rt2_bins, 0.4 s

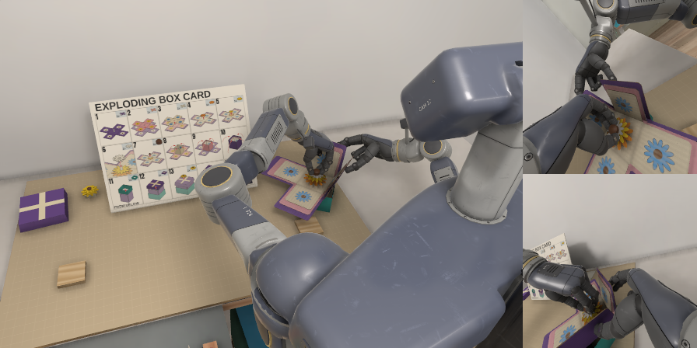R 515 -239 133, 25 83 -50, 96 -28 0, 71, tips 15 3 125, 24 91 126, 7 89 125, -10 40 66, -22 39 60. L 535 -165 109, 0 0 -100, 12 99 0, 12, tips 15 -32 124, 24 -59 125, 6 -59 125, -10 -43 56, -22 -42 51. Camera -149 405 816, 67 -38 -64, -48 -87 2

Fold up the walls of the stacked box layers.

0 117 89 129 128 128 128 65 128 128 128 128 128 128 128 128 128 128 128 128 128 128 128 128 128 128 128 128 128 255 128 128 128 128 128 128 128 128 128 128 128 128 128 128 128
